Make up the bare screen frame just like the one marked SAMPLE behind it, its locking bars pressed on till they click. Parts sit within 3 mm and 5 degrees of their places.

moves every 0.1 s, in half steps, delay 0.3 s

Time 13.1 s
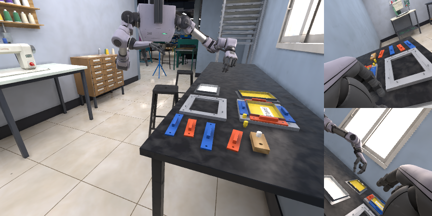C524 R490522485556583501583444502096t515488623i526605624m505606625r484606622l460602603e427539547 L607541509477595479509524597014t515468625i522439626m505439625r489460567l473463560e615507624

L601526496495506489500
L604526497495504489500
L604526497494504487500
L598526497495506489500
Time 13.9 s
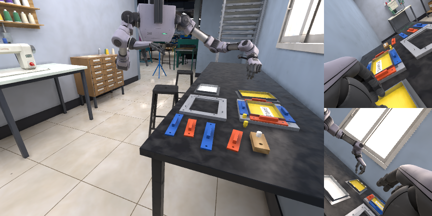C524 R490522485556583501583444502096t515488623i526605624m505606625r484606622l460602603e427539547 L651552508489596473520529594014t515468625i522439626m505439625r489460567l473463560e616507608

L505520502
L501508502
hold
hold
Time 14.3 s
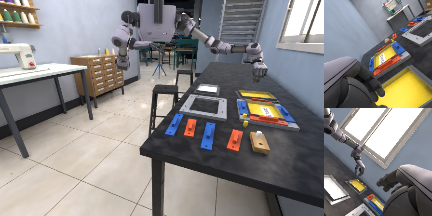C524 R490522485556583501583444502096t515488623i526605624m505606625r484606622l460602603e427539547 L661559507492596472523529593014t515468625i522439626m505439625r489460567l473463560e614508597

L502514499
L502528499
L501540497499500498500
L502546499
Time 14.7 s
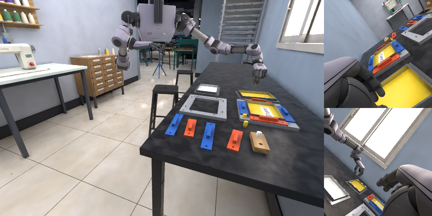C524 R490522485556583501583444502096t515488623i526605624m505606625r484606622l460602603e427539547 L661560508492596472523529593014t515468625i522439626m505439625r489460567l473463560e614508597

L500546500
L500538500
L502526499
L502516499
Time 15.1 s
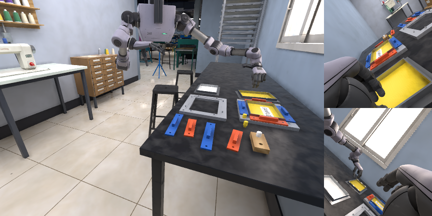C524 R490522485556583501583444502096t515488623i526605624m505606625r484606622l460602603e427539547 L661567507493596472523529593014t515468625i522439626m505439625r489460567l473463560e612510593

L500508500
hold
hold
hold
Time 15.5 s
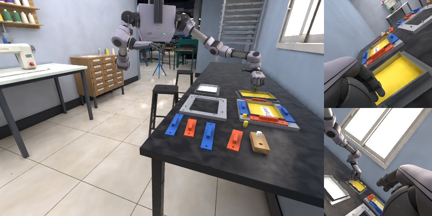C524 R490522485556583501583444502096t515488623i526605624m505606625r484606622l460602603e427539547 L661574507493596472523529593014t515468625i522439626m505439625r489460567l473463560e611509587

L502502499t500497500i500503500m500502500
L502504499t500494500i499506500m500505500
L499504498t500494500m500505500
L497504499t500494500i499506500m500505500
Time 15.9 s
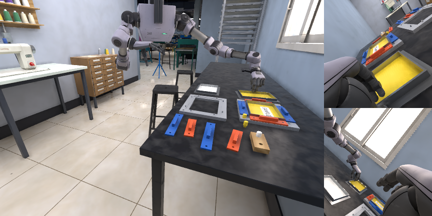C524 R490522485556583501583444502096t515488623i526605624m505606625r484606622l460602603e427539547 L661574507493596472523529593014t515468625i522439626m505439625r489460567l473463560e611509587

L500504500t500494500i499506500m500506500
L500504500t500499500m500506500
Lt502481492i499511495m500509495r500500498l500500498
Lt505462478i498521489m500518488r500500497l500500497
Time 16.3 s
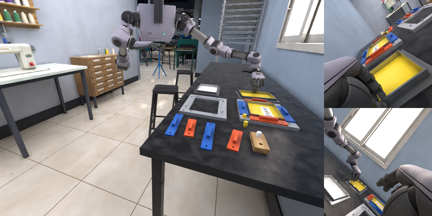C524 R490522485556583501583444502096t515488623i526605624m505606625r484606622l460602603e427539547 L661575507493596472523529593003t515462625i521444626m505444626r489460567l473463560e610509586

Lt509450464i498527483m500523482
L500500500498498501500t509453466m500524483r500500497l500500497
L500482500496498502500i498529483m500526482r500500497
L501462502495500502500i498530483l500500498
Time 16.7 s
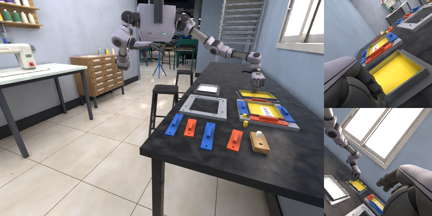C524 R490522485556583501583444502096t515488623i526605624m505606625r484606622l460602603e427539547 L661575507493596472523529593000t514459624i521446626m505446626r489460564l473463558e610509586

L503436503492500501500t510455468r500500497l500500498
L503416501490500502500
L501412502488500503500r500499497l500499498
L501422502488500503500
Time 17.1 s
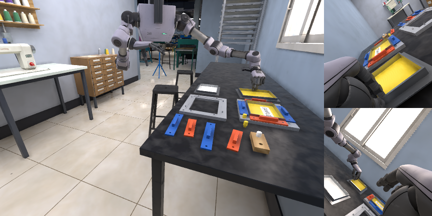C524 R490522485556583501583444502096t515488623i526605624m505606625r484606622l460602603e427539547 L661570507492595469522532592000t514457623i521445626m505445626r489460561l473463555e611510590

L500440500491500504500
L500458500r500499498l500499498
L500480500496500502500
hold
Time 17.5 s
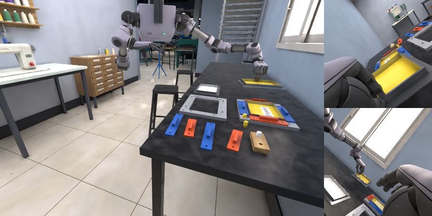C524 R490522485556583501583444502096t515488623i526605624m505606625r484606622l460602603e427539547 L661553507491592463522538590000t514457623i521445626m505445626r488459558l473462553e616506602

Lm500527481r500499499l500499499
hold
hold
B502496500
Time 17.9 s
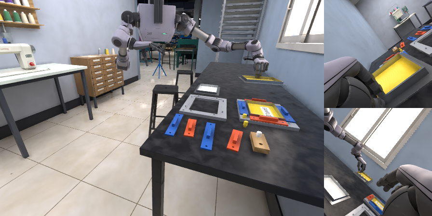C524 R490522485556583501583444502096t515488623i526605624m505606625r484606622l460602603e427539547 L661549507491592461521540589000t514457623i521445626m505445626r488458556l472461551e618504604

B506489501
B510480501
B514472502
B518465502
B522458503
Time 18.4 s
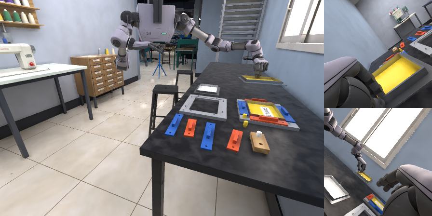C524 R489522484556583501583444502096t515488623i526605624m505606625r484606622l460602603e425539546 L660549507491592461521540589000t514457623i521445626m505445626r488457556l472460551e616504603

B525452503
B527448503
B529445503
Lt510456469i498531482 B532440504
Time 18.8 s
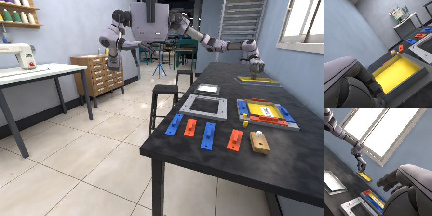C524 R477522474556583502583444502096t515488623i526605624m505606625r484606622l460602603e413539535 L649549498491592461521540589000t514457623i521445626m505445626r488457556l472460551e604504594

B533438504
B533438503
B532438503
B532438504
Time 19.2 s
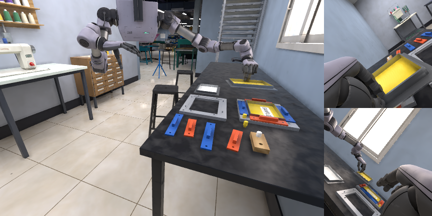C524 R456522453556583502583444503096t515488623i526605624m505606625r484606622l460602603e394539517 L626549479491592461519540589000t514457623i521445626m505445626r488457556l472460551e584504577

B531440504
B530442504
B528447503
B526452503
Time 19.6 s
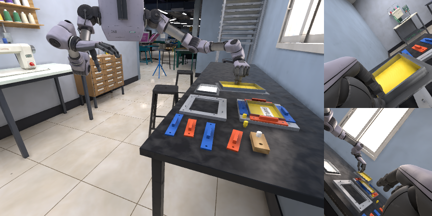C524 R434522434556583503583444504096t515488623i526605624m505606625r484606622l460602603e372539496 L605549461492592461519540590000t514457623i521445626m505445626r488457556l472460551e561504559

B522458502
B518464502
B514472502
B511479502
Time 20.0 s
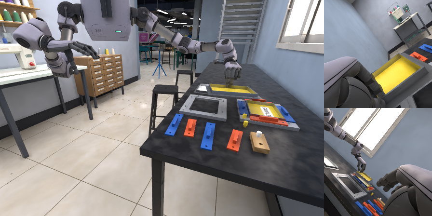C524 R419522418556583503583444505096t515488623i526605624m505606625r484606622l460602603e353539478 L589549447492592461518540590000t514457623i521445626m505445626r488457556l472460551e542504543

Lt510456470i498532482m500528480 B507487501
B503495500
hold
hold
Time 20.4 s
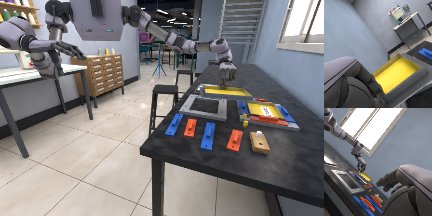C524 R408522408556583504583444505096t515488623i526605624m505606625r484606622l460602603e343539468 L578549438492592461517540590000t515457623i521445626m505445626r488457556l472460551e531504534

hold
hold
hold
hold
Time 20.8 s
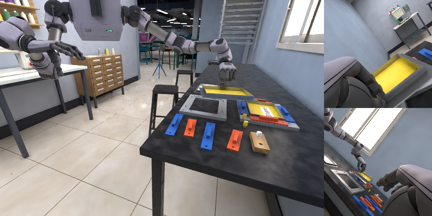C524 R408522408556583504583444505096t515488623i526605624m505606625r484606622l460602603e342539467 L578549438492592461517540590000t515457623i521445626m505446625r488457556l472460551e530504533

L502500499502494499500
L501500497504488498500
L501504497504478498500
L500508496502470499500
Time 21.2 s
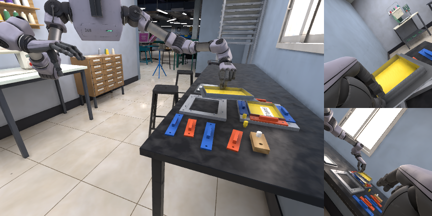C524 R408522408556583504583444505096t515488623i526605624m505606625r484606622l460602603e342539467 L578549438492592461517540590000t515457623i521445626m505446625r488457556l472460551e530504533

L498510496500466500500
L494510496500462500500
L490508498499462498500
L485508500497462499500
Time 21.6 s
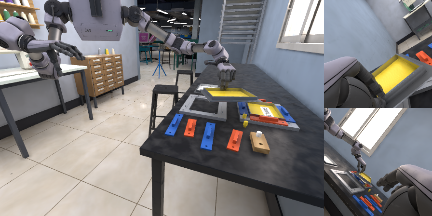C524 R408522408556583504583444505096t515488623i526605624m505606625r484606622l460602603e342539467 L578550437500593463501537593000t515457623i521445626m505446625r488457556l472460551e529505538

L481508502497462499500
L477510504498462501500
L475508507498462501500
L471508509499462498500
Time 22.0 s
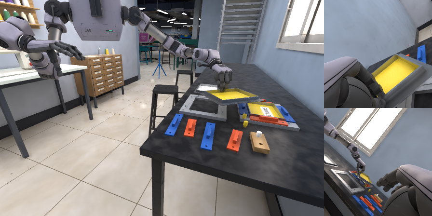C524 R408522408556583504583444505096t515488623i526605624m505606625r484606622l460602603e342539467 L576552437510593464476537590000t515457623i521445626m505446625r488457556l472460551e526510545

L467510510499462498500
L464508512499462498500t509457471i497533481
L459508516499464498500
L455508518499464498500
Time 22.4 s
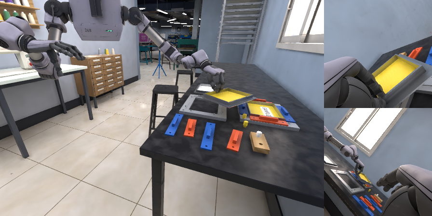C524 R408522408556583504583444505096t515488623i526605624m505606625r484606622l460602603e342539467 L570554439520593468452538579000t515457623i521445626m505446625r488457556l472460551e518520548

L452508520499462498500
L446508522500462500500
L441508525500462500500
L442512526500464500500
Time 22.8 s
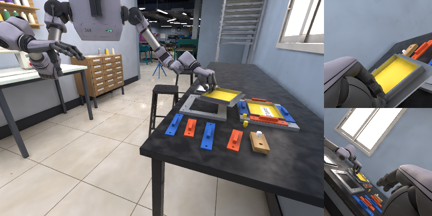C524 R408522408556583504583444505096t515488623i526605624m505606625r484606622l460602603e342539467 L562556443528592474433538563000t516458623i521445626m505447625r488457556l472460551e507530548

L446522522500468500500
L457532517502474499500
L474534510502486499500
L491532504
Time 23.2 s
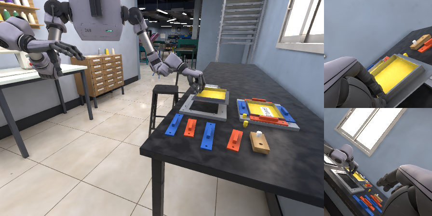C524 R408522408556583504583444505096t515488623i526605624m505606625r484606622l460602603e342539467 L550559448534592482418538542000t516458623i521445626m505447625r488457556l472460551e491540544

L501520502
hold
hold
hold
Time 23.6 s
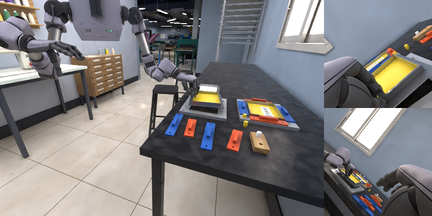C524 R408522408556583504583444505096t515488623i526605624m505606625r484606622l460602603e342539467 L545566450535593486414538535000t516458623i521445626m505447625r488457556l472460551e480545542

L500500500503506501500
L500500500503512503500
L500500500503514503500
L500502500502514505500
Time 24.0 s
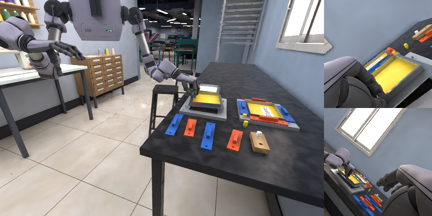C524 R408522408556583504583444505096t515488623i526605624m505606625r484606622l460602603e342539467 L545566450535593486414538536000t516458623i521445626m505447625r488457556l472460551e480545542

L500510500502510504500t508457472i497533480
L500516500
L499520498500500500500
L499516498501500502500
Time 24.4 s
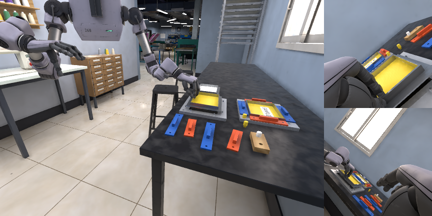C524 R408522408556583504583444505096t515488623i526605624m505606625r484606622l460602603e342539467 L545567450530594485417534545000t516458623i521445626m505447625r488457556l472460551e483543545

L502510499
hold
L504500498
L505502496
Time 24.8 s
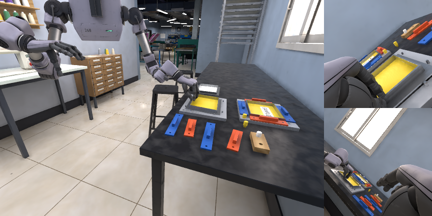C524 R408522408556583504583444505096t515488623i526605624m505606625r484606622l460602603e342539467 L544571450529595485417533546000t516458624i521446626m505447625r488457556l472460551e482543545

L504502498499500498500
L501504502498500496500
L499504503498500495500
L498504501498500495500
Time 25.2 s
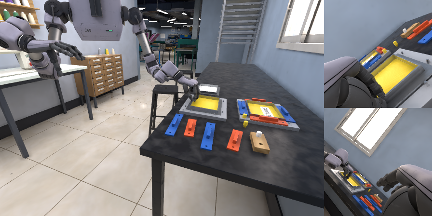C524 R408522408556583504583444505096t515488623i526605624m505606625r484606622l460602603e342539467 L545571450529595485417533546000t516458624i521446626m505447625r488457556l472460551e483543545

hold
hold
L500500500t505465481i498526486m500520486
Lt501487495i499509496m500507496
